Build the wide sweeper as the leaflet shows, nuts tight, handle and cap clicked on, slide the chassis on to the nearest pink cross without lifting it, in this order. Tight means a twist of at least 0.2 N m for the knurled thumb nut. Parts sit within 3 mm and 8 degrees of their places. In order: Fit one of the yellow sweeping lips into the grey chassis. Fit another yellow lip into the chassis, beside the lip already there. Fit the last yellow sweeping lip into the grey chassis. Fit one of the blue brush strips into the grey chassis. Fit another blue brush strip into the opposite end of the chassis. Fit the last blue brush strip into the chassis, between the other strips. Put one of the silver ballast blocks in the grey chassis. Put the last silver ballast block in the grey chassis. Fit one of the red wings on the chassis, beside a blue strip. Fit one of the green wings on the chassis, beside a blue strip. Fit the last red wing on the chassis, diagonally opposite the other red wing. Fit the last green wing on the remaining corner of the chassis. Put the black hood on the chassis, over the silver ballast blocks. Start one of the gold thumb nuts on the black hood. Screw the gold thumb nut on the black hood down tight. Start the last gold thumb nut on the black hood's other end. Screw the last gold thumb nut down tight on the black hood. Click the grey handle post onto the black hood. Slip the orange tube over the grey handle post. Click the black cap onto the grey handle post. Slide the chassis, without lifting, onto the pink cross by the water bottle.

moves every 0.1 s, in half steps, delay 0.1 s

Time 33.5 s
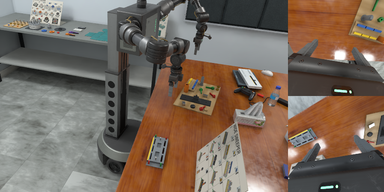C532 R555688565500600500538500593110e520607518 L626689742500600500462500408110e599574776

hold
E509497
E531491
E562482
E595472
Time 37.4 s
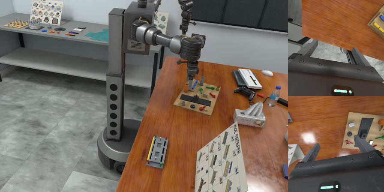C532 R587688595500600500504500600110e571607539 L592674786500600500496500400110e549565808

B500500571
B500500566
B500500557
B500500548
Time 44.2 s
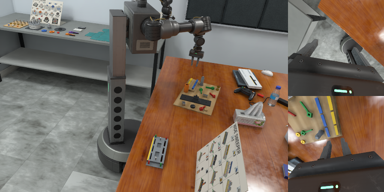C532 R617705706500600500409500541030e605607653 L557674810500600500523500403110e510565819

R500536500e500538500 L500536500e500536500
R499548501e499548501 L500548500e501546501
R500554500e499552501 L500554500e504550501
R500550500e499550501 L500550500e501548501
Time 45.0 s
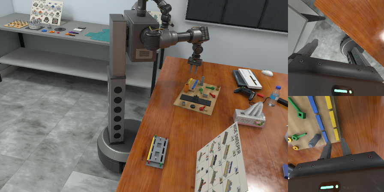C532 R617723706500600500409500541030e605624653 L557692810500600500523500403110e510583820

R500540500e500540500 L500540500e500542500
R500532500e500534500 L500532500e496536499
R501520499e501522499 L499518499e494524497
hold
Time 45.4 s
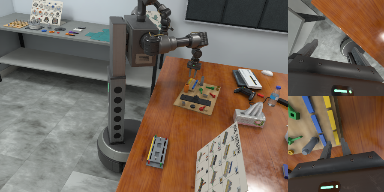C532 R617732706500600500409500541030e605634653 L557701810500600500523500403110e510592819

hold
R499500499
hold
hold
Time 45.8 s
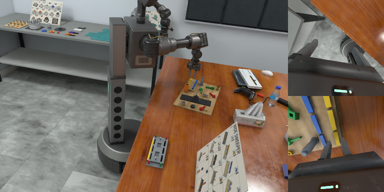C532 R617732706500600500409500541030e605634653 L557701810500600500523500403110e510592819

R499508501
R497516503
R497524503
R497528503
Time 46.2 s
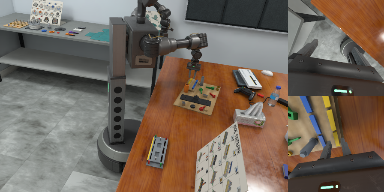C532 R616735706500600500409500541030e604636654 L557701810500600500523500403110e510592819

R499526501
R500520500
R500512500
hold
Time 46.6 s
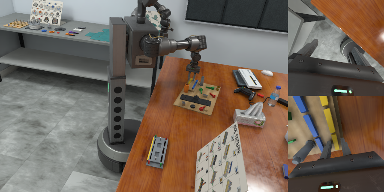C532 R616740707500600500409500541030e604640655 L557701810500600500523500403110e510592819

hold
R500500497500500500470
hold
hold
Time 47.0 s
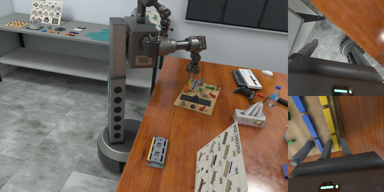C532 R616740707500600500409500541028e604640655 L557701810500600500523500403110e510592819

R500498500
hold
hold
R500500500
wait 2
R500484500
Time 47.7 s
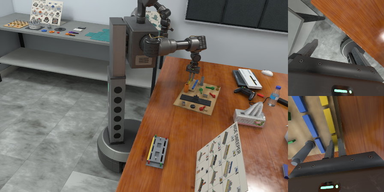C532 R616740707500600500409500541013e604639655 L557701810500600500523500403110e510592819

R500466497
R498444490
R494432475
R490440444500498500500e521446443
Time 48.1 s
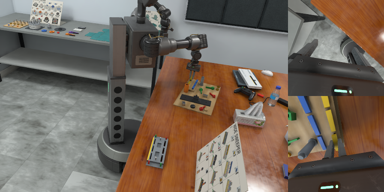C532 R616733706500600500409500541013e605635652 L557701810500600500523500403110e510592819

R483456416e526452420
R480466399499498501500
R481474394499496501500 L501498499
R480482390
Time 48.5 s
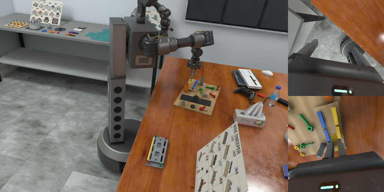C532 R613722690501600500408501540013e610624636 L557701810500600500523500403110e510593819

R478488392499498501500
R480492390499498501500e505484398
R480496390499496501500e500484398
R480504390e496492397
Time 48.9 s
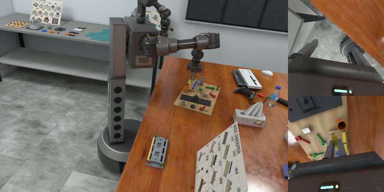C532 R609719667501600500407501537013e613621614 L557701810500600500523500403110e510593819

R478512392499498501500
R478518392499498501500
R480520393500496500500
R480520393
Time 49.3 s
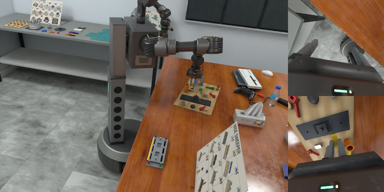C532 R604722641500600500406500535013e610622586 L557701810500600500523500403110e510593819

R480520393500498500500e464514398
R480520396499498501500e457516397
R478520395499496501500e446536391
R480524393
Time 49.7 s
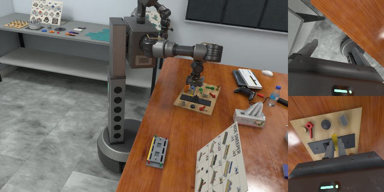C532 R600726621500600500406500533013e603625569 L557701810500600500523500403110e510593819

R480526396500498500500
R476522395500498500500
R473516395499498499500
R467508398499498499500
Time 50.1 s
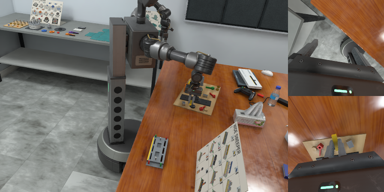C532 R595731595500600500405499531013e582634540 L557701809500600500523500403110e510593819

R462504398499496499500
R455500399
R448500404500498500500
R439500407
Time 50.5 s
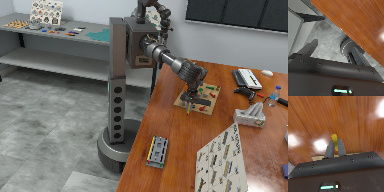C532 R587732576500600500404500529013e563637527 L557701810500600500523500403110e510593819

R435500411499496501500e369522459
R431500416e373506471
R425500419e378484481
R424498420499498499500e379470491
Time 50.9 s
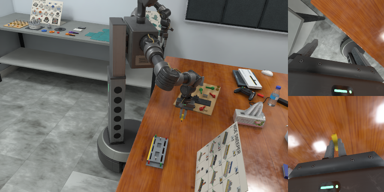C532 R571732554500600500404500527013e526640517 L557701809500600500523500403110e510593819

R426494422499496499500
R425490422
R424488423500498500500
R426486424500496500500
